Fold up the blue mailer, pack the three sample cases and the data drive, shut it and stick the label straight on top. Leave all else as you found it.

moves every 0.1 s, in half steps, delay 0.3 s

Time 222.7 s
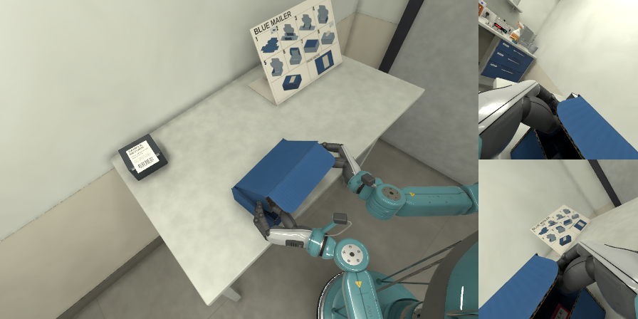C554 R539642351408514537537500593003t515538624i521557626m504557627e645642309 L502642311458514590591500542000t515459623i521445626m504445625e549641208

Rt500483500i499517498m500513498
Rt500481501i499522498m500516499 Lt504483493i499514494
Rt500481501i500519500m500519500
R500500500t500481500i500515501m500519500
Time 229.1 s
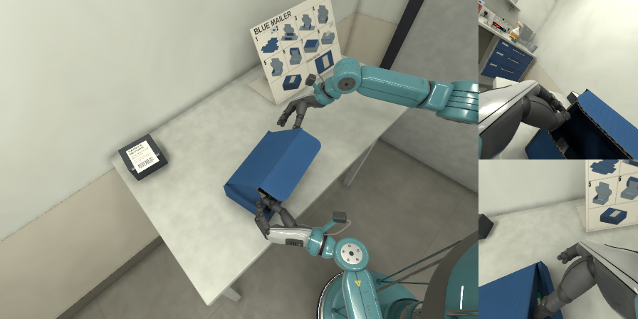C554 R524641376448570451477544587096t515488623i521601626m504602626e624607355 L502643312459516590591500542000t524457623i521440627m504450622e549641209

R498500499t501502501
Rt501502501
R498498499
Rt501502501
hold
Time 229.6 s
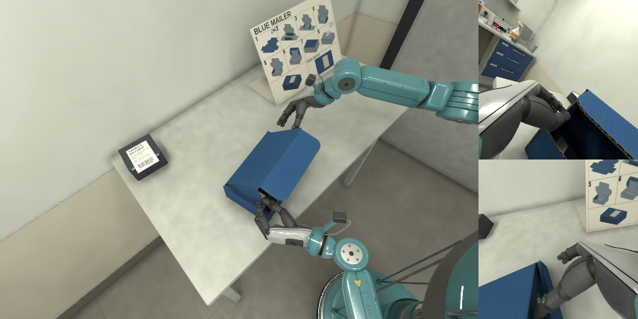C554 R524641376448570451478544587096t516490624i521601626m504602626e624607355 L502643311459516590591500542000t525457623i521440627m504451622e549641209

hold
R524496522
R550492547 L500498500
R562490558t499499500 L500492500498500499500
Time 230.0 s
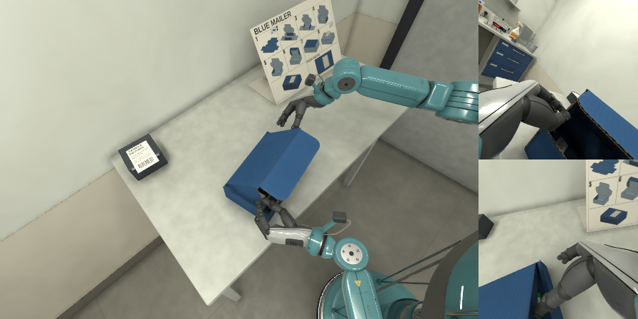C554 R524640376448570451477544587095t516492624i521601626m504602626e624606355 L502643311459516590591500542000t525457623i521440627m504451622e549641209

R557490554 L497484501497500496500
R538494534 L494474503497500494500
R518498517 L490466506495502493500
R506500506 L489464508495502493500
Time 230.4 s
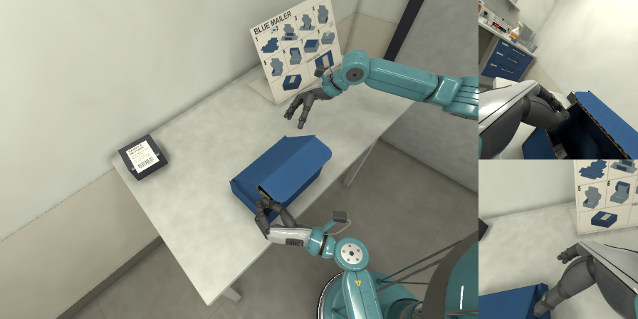C554 R533639384448570451478544587094t516492624i521601626m504602625e631606357 L502642312459517590591500542000t525456622i521441627m504451622e549641209

L486464509496500491500
L485466510496500491500e482494524
L484468512495500493500
L486476509496500495500
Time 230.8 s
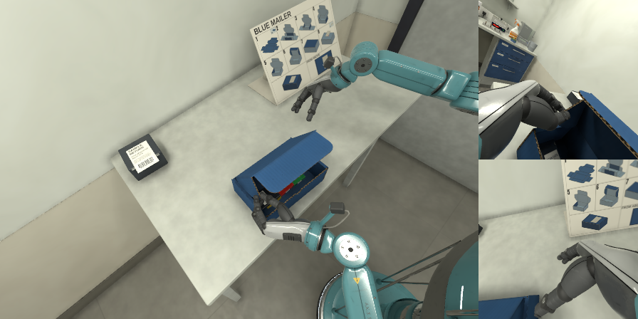C554 R538638389448570451478544587095t515492624i521601626m504602625e634605359 L500636313461522589591497541000t525456623i521442627m504451622e548640211

L492482507497500496500
hold
hold
hold
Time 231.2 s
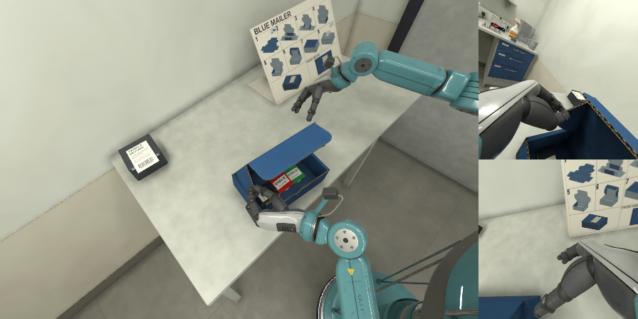C554 R538638389448570451478544587095t515492624i521601626m504602625e634605359 L497630315462528588591493542000t524456623i521442627m504451622e544639216

L494504506497500496500e489496508
L492510511492500493500e478490515
L492510511491500495500t499490496m500500501e477490513
L494510506493500496500t499489495i499511496e482492508
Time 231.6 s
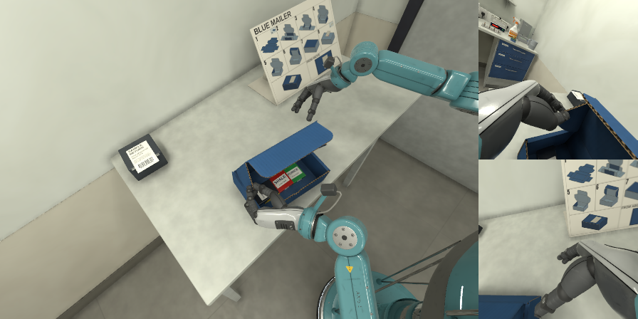C554 R538638389448570451478544587095t515492624i521601626m504602625e634605359 L497629315462529588591493542000t524456623i521442627m504450622e544639217

Lt500487494i499512496m500501500e489496503
R500500500 Lt501485493i499514495
Lt501484492m500501499
Lt501483492i498516494
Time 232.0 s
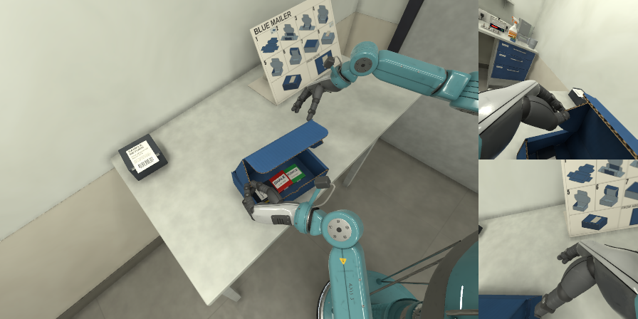C554 R538638389448570451478544587095t515492624i521601626m504602625e634605359 L495630318463535586590492542000t524456622i521442627m504451622e540637220

Lt501487495i498512496m500500501
Lt500496499i500504499m500500501
L499506497t500501500i501500500m500499500
L499504497t500502500i501499500m500498500
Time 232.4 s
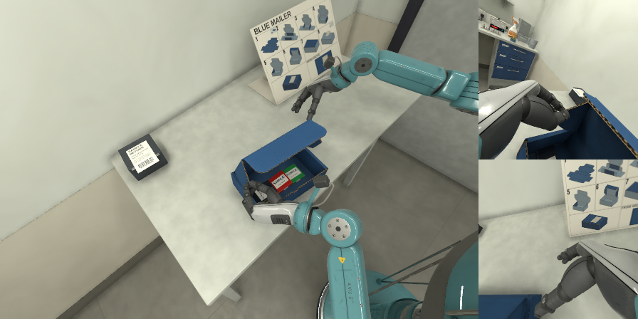C554 R538638389448570451478544587095t515492624i521601626m504602625e634605359 L495630318463535586590492542000t524455622i521442627m504452622e539637220

L498500499t500502500i500498500m500497500
L498498499t500502499i500498499m500496500
L499498493t498506500i500494499m500492501
L514498466t495514501i500491499m500486502
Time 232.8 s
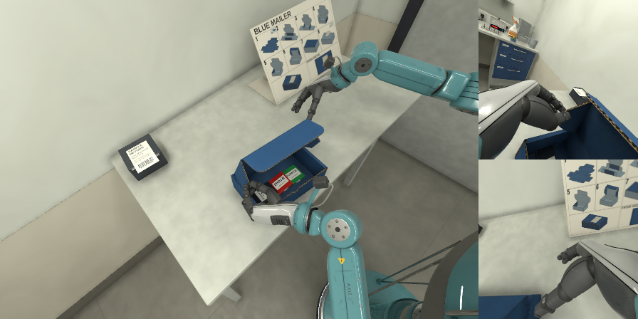C554 R538638389448570451478544587095t515492624i521601626m504602625e634605359 L495631317463536586590492542000t525457623i522440627m504451622e539637220

L530500441t493515502i499492499m500485502
L549500431t493511502m500489502e521512436
L558500438t495506501i500499500e524510443
L540502465e520506468
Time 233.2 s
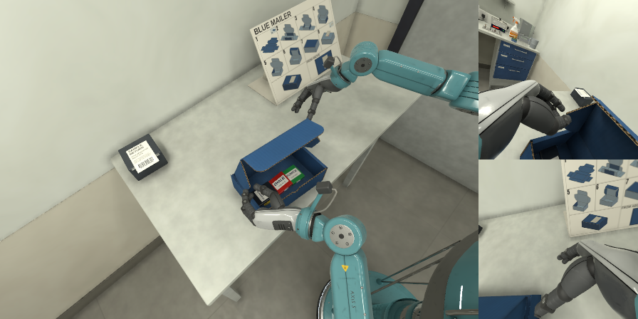C554 R538638389448570451478544587095t515492624i521601626m504602625e634605359 L497630313463536586590492542015t522466623i522433626m504440624e540638217

L513502489m500499500e507502490
hold
hold
L504502502491514513500t499502500i500499500m500498500
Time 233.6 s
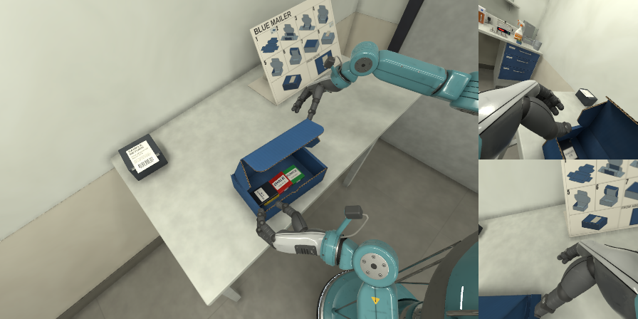C554 R538638389448570451478544587095t515492624i521601626m504602626e634605359 L506630302463536586590492542028t516474625i521431626m504432625e544640205

L507502504480530528500t499508500i500493500m500493500
L505502503477536535500t500513500i500488500m500487500
L505502503477536535500t500517500i500484500m500484500e443470453
L507502504477538535500t500515500i499486500m500485500
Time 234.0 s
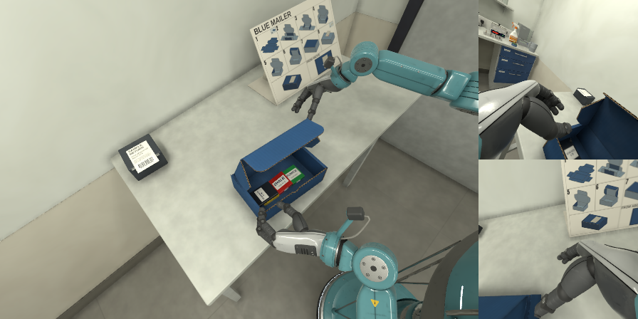C554 R538638389448570451478544587095t515492624i521601626m504602625e634605359 L506631303467537587593500536030t515476625i522430626m504430625e543639204

L507502504475538534500m500491500
L507504504475536534500
L507502504477536533500
L506502506477536533500e447454476
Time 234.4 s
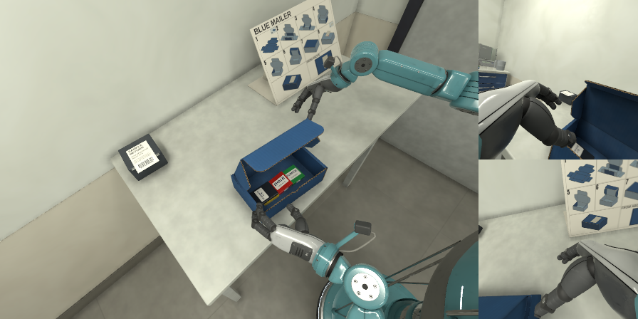C554 R538638389448570451478544587095t515492624i521601626m504602625e634605359 L508632303480546587595529506065t515493625i521413626m504413625e531633194

L506502506475536534500e446450482
L506502506475536534500e451450485
L509502505477538535500e454452489
L509502505477538533500e455450494
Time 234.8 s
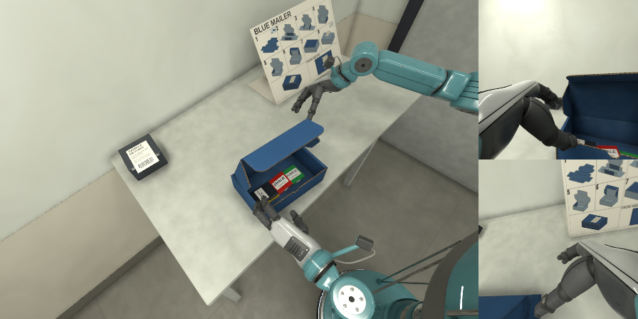C554 R538638389448570451478544587095t515492624i521601626m504602625e634605359 L510632304489557581582551475070t515496625i521411626m504411625e521625189

L508502507476536532500
L508500507475536534500
L511502506475536534500
L511502506475536534500
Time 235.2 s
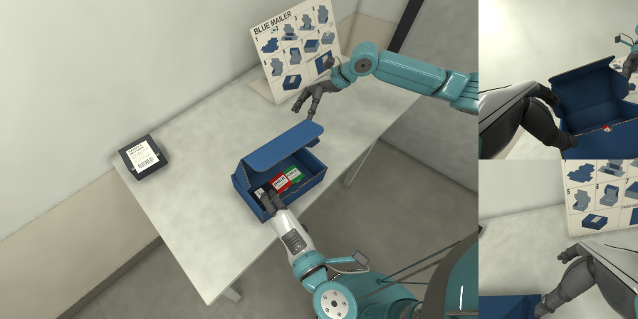C554 R538638389448570451478544587095t515492624i521601626m504602625e634605359 L512633305494569572556562445071t515496625i521411626m504411625e511614186

L506502510478534532500
L495506529487522520500
L484510551493508508500
L478512566499500502500
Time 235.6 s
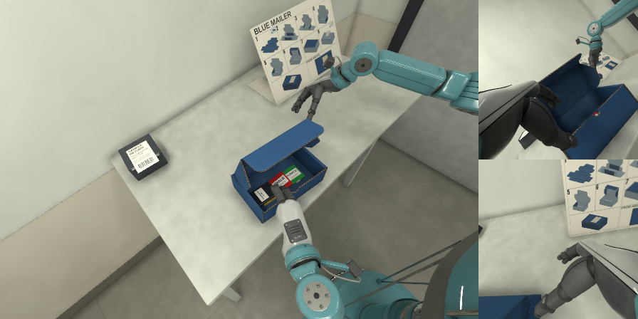C554 R538638389448570451478544587095t515492624i521601626m504602625e634605359 L514634306493578562526561425071t515496625i521411626m504411625e502603189

L476512566e495508563
L476516562497496501500e495502563
L478524554491494500500e498498563
L479534543482490495500e497488560
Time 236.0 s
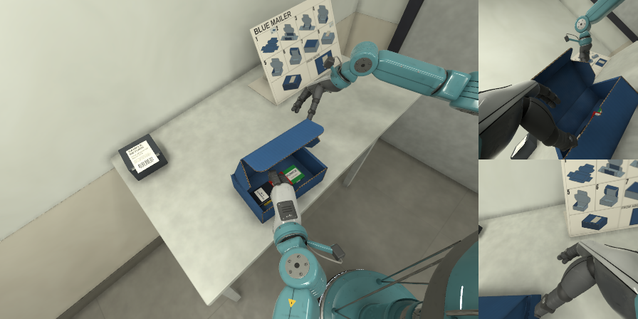C554 R538638389448570451478544587095t515492624i521601626m504602625e634605359 L511637317491581558513559420071t515496625i521411626m504411625e499601199

L483542532474488493500e494478561
L489542521470486493500e494472561
L491538516466486491500
L493534512465484488500
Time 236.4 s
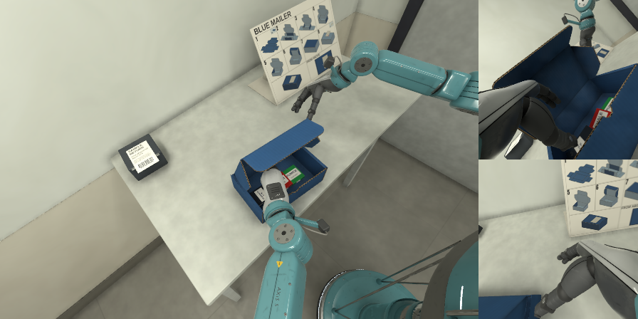C554 R538638389448570451478544587095t515492624i521601626m504602625e634605359 L506643328490586549519550416071t515496625i521411626m504411625e498600212

L495532509465482488500
L496530507467482489500
L496526507471484491500
L498516504482492495500
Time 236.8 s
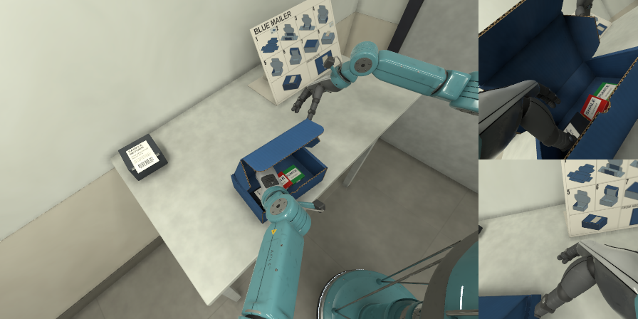C554 R538638389448570451478544587095t515492624i521601626m504602625e634605359 L504652330493596526531527409071t515496625i521411626m504410625e498594225

hold
L500500500
L500498500500500500500
hold
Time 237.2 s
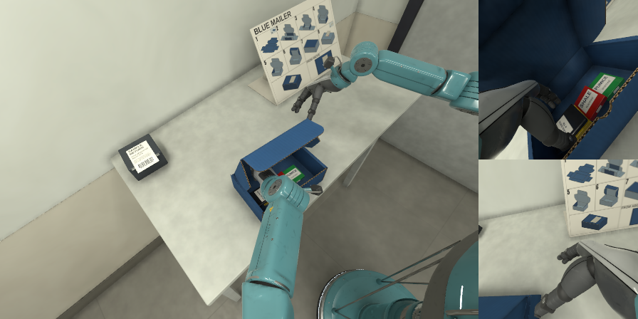C554 R538638389448570451478544587095t515492624i521601626m504602625e634605359 L504657331496600508540509409071t515496625i521411626m504410625e500591235

L500500500
L500502500500498500500t500498500m500503500
L497512501496490498500t500496500i500503500m500505500
L496522500491482495500m500505500
